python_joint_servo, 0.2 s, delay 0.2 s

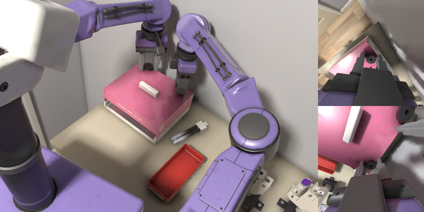R joints 113 15 74 67 -30 -111 -33, 578 -62 107, 0 0 -100, 89 46 0, 37. L joints 135 -14 13 57 27 -91 77, 604 66 108, 0 0 -100, 52 -85 0, 37. Torso joints 578. Base. Camera -64 -229 749, 62 22 -75, 45 -89 11
right.servo_j([1.980, 0.266, 1.291, 1.165, -0.516, -1.929, -0.577])
right.gripper.move(0.037)
left.servo_j([2.350, -0.242, 0.221, 0.997, 0.473, -1.580, 1.339])
left.gripper.move(0.037)
torso.move(0.578)
base.move(0.000, 0.000, 0.000)

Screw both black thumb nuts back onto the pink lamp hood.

right.servo_j([2.042, 0.245, 1.188, 1.165, -0.458, -1.856, -0.217])
right.gripper.move(0.017)
left.servo_j([2.338, -0.189, 0.306, 1.003, 0.369, -1.578, 0.965])
left.gripper.move(0.017)
